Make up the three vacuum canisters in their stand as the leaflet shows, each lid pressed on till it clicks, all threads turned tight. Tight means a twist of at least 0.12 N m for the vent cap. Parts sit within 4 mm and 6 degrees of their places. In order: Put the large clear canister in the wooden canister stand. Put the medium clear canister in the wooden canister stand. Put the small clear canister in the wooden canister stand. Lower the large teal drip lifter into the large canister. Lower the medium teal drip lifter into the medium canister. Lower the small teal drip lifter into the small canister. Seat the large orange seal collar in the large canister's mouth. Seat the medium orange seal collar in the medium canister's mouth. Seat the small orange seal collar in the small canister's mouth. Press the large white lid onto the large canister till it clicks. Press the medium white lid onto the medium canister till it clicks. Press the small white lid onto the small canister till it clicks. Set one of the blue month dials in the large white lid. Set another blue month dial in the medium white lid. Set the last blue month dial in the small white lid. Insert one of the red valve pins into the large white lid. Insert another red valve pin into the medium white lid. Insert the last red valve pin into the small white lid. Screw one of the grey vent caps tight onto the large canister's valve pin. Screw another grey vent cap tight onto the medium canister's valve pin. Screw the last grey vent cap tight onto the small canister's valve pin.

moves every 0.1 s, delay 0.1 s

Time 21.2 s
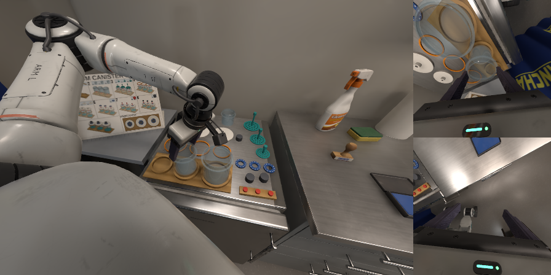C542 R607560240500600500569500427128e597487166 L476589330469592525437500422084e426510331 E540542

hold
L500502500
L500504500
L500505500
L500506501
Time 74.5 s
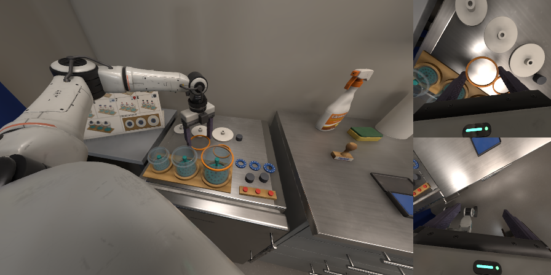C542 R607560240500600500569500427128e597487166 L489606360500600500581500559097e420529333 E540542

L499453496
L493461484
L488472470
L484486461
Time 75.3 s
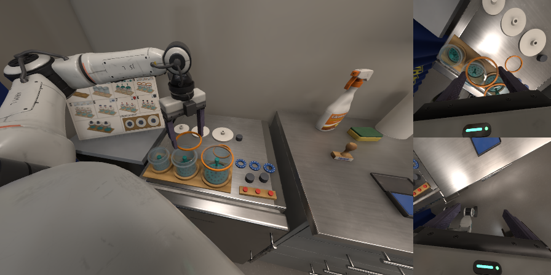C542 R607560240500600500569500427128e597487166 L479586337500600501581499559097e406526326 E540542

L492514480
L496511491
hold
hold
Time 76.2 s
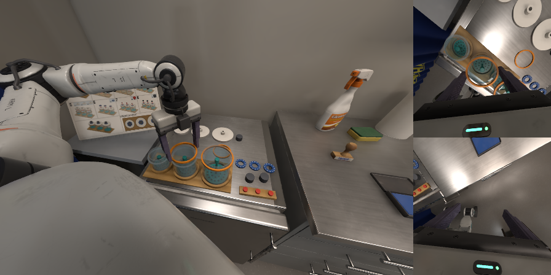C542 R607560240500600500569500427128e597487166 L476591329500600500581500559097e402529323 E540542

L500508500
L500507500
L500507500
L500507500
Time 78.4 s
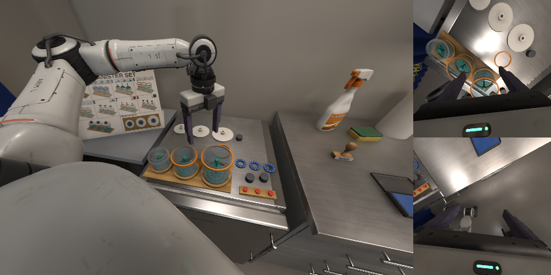C542 R607560240500600500569500427128e597487166 L496582343499600499581501559099e423519333 E540542

L540511527e541496507
L529526519
L517541512
L507550506
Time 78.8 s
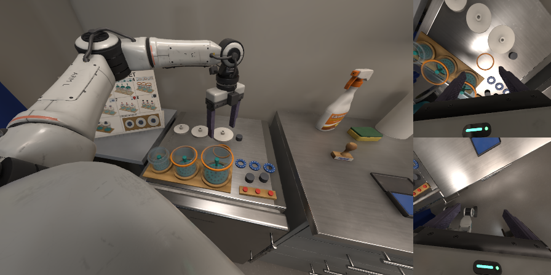C542 R607560240500600500569500427128e597487166 L513587354499600499581502559099e441518336 E540542

L501550502
L499541500
L499530500
L499516500
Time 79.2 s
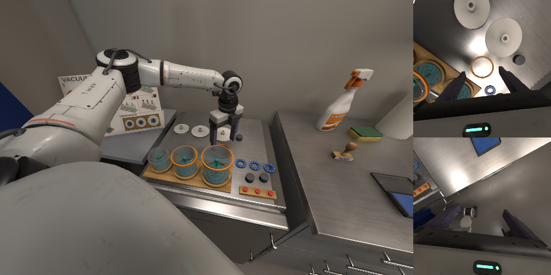C542 R607560240500600500569500427128e597487166 L515608355499600499581501559099e444526338 E540542

hold
hold
hold
L500505500
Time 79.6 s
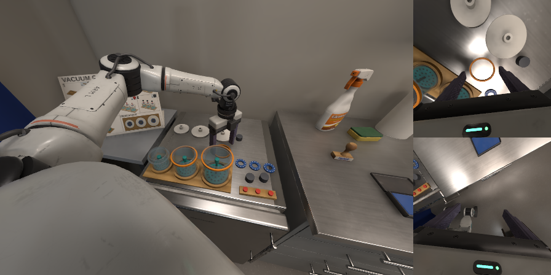C542 R607560240500600500569500427128e597487166 L515612355500600500581501559099e444528338 E540542

L500510500
L500512500
L500511500
L500508500
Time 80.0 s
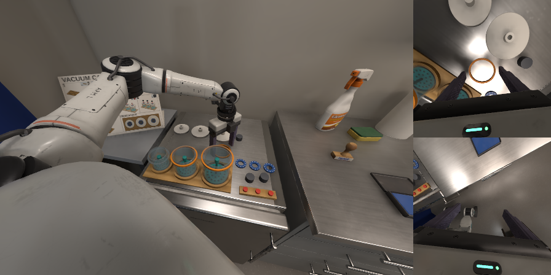C542 R607560240500600500569500427128e597487166 L515615355500600500581501559099e444529338 E540542

L500504500
hold
hold
L500500500500500500477
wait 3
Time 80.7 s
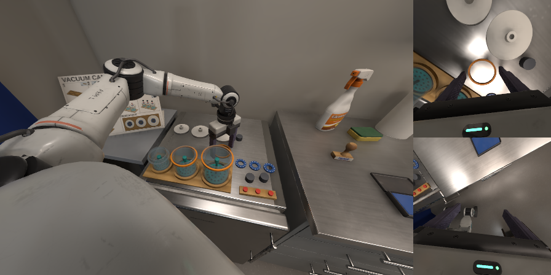C542 R607560240500600500569500427128e597487166 L515618355500600500581501559099e445530338 E540542

hold
hold
hold
L500500500500500500492
L500494500
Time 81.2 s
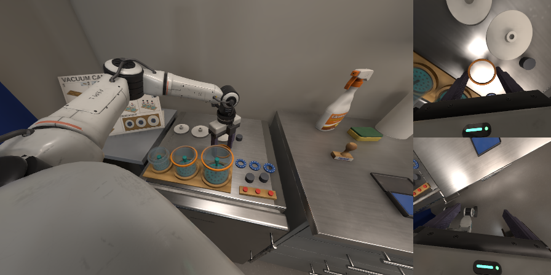C542 R607560240500600500569500427128e597487166 L515618355500600500581501559083e445530338 E540542

L500484500e498490499
L500471500e497484498
L500459500
L497453499
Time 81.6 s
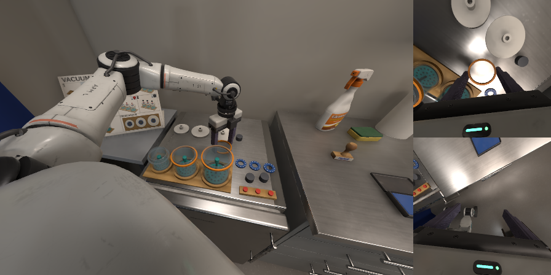C542 R607560240500600500569500427128e597487166 L515608355500600500581500559083e444526338 E540542

L491453497
L481458494
L470467491
L461478487
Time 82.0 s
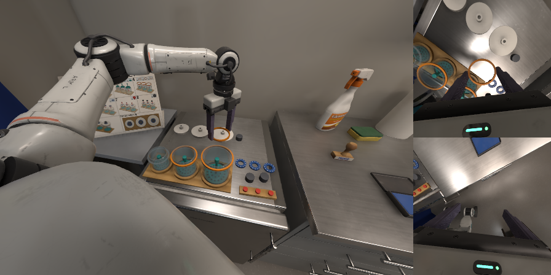C542 R607559240500600500569500427128e597487166 L509588353500600500581500559083e437519336 E540542

L455488485
L453495485
L452499485e455510483
L452500485e456512480
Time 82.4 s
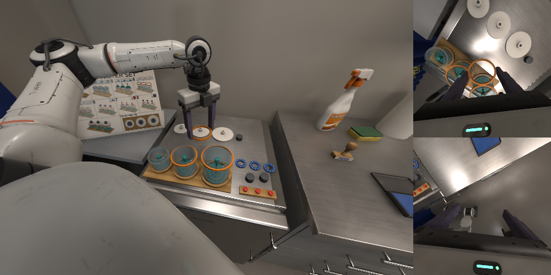C542 R607559240500600500569500427128e597487166 L489583347501600500581499559083e418521331 E540542

L452501485
L452502485
L452504485
L454509485500500501500
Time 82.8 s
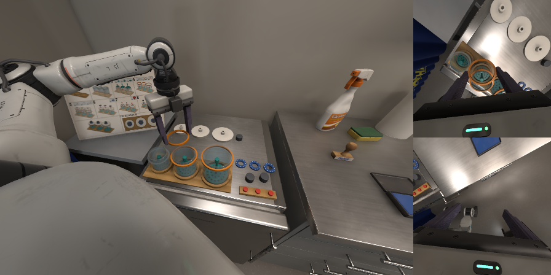C542 R607560240500600500569500427128e597487166 L468584340501600500581499559083e399529321 E540542

L457516486
L466522490
L480524494
L492519497
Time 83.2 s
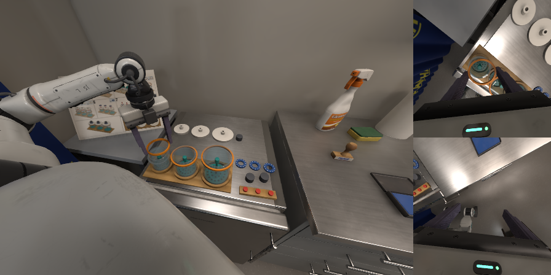C542 R607559240500600500569500427128e597487166 L452591335500600500581500559083e385541307 E540542

L498508499
hold
L500500500
hold
L500501500
L500502500
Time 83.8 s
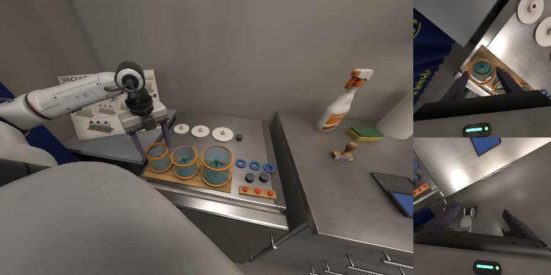C542 R607559240500600500569500427128e597487166 L450595335500600500581500559083e383542304 E540542

L501504500
L501506500
L500507500
L499507500
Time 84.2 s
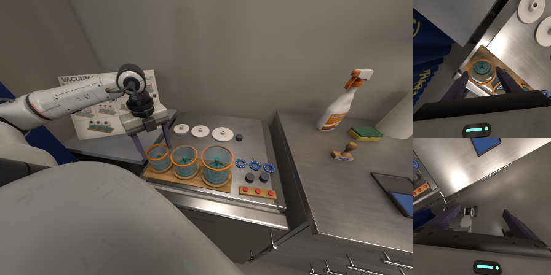C542 R607559240500600500569500427128e597487166 L450597335500600500581500559083e383542304 E540542

L500507500
L500508500
L500506500
hold
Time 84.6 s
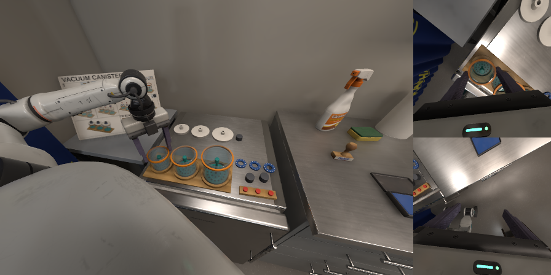C542 R607559240500600500569500427128e597487166 L450600335500600500581500559083e383542304 E540542

hold
L500501500500500500510
L500501500500500500509
hold
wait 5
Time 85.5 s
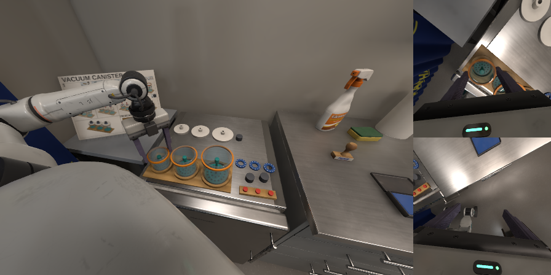C542 R607560240500600500569500427128e597487166 L450600335500600500581500559086e383542304 E540542

L501494500
L501482501
L511478508500500500460
L526481519500500500460
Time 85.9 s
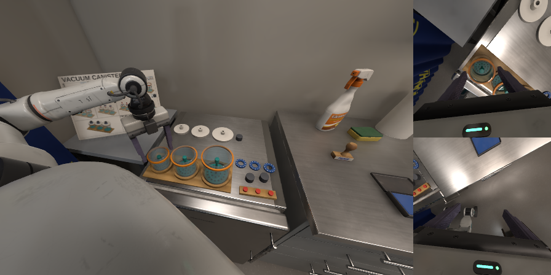C542 R607559240500600500569500427128e597487166 L451597335500600500581500559092e383542304 E540542

L537487527500500500466
L542494530
L542500531e539474532
L542503531
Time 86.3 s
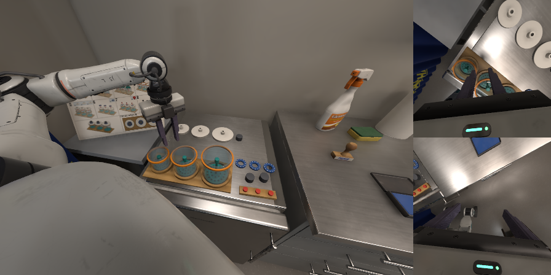C542 R607559240500600500569500427128e597487166 L465591345499600500581501559037e396533319 E540542

L542503531
L542506530
L542507531
L542508531e547492516
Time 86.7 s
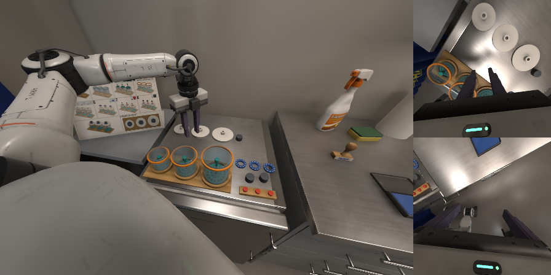C542 R607560240500600500569500427128e597487166 L484593359499600499581501559037e415524331 E540542

L542510531e549494513
L541511531
L540514531
L539517530
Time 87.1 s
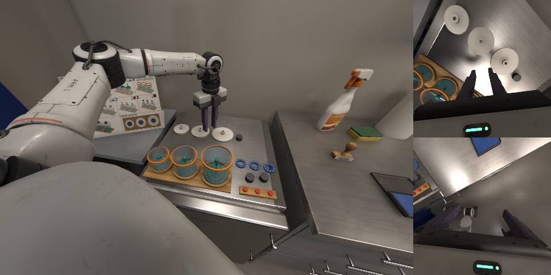C542 R607560240500600500569500427128e597487166 L505597374499600499581501559037e444523337 E540542

L533519525
L523520518
L513516511
hold
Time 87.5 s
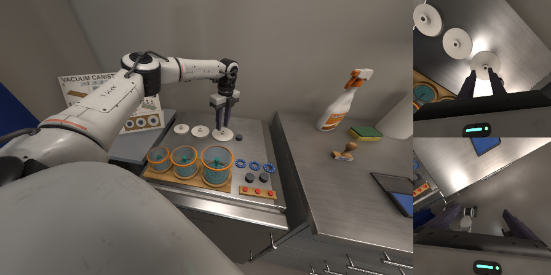C542 R607560240500600500569500427128e597487166 L517604382499600499581501559037e458528337 E540542

hold
L499500501
hold
L500505500
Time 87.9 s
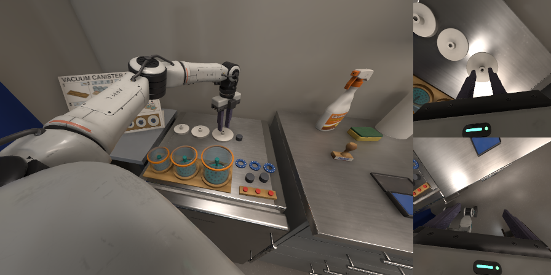C542 R607560240500600500569500427128e597487166 L518606384500600500581500559037e460529337 E540542

L500512500
L499516501
L499517501
L500514500
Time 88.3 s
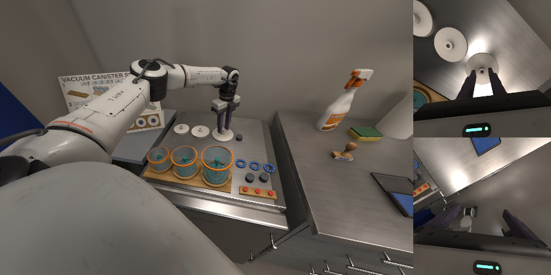C542 R607560240500600500569500427128e597487166 L518610384500600500581500559037e460531337 E540542

L501508500
L500503500
hold
hold
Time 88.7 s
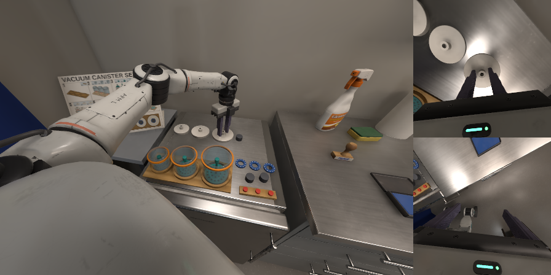C542 R607560240500600500569500427128e597487166 L518615384500600500581500559037e461533337 E540542

hold
L500500500500500500475
hold
hold
hold
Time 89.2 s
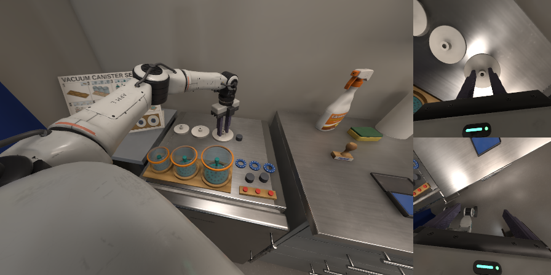C542 R607560240500600500569500427128e597487166 L518615384500600500581500559026e461533337 E540542

hold
hold
L500493500
L500481499
L499468494
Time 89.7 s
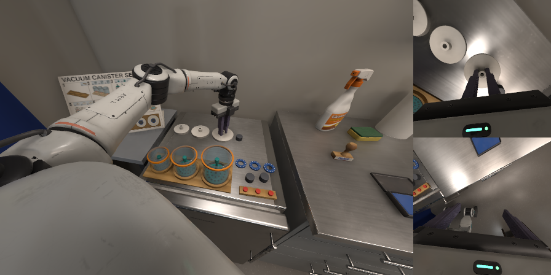C542 R607560240500600500569500427128e597487166 L518614384500600500581500559021e460533337 E540542

L498458487
L495455479e479473498
L494457470e476473497
L493463463
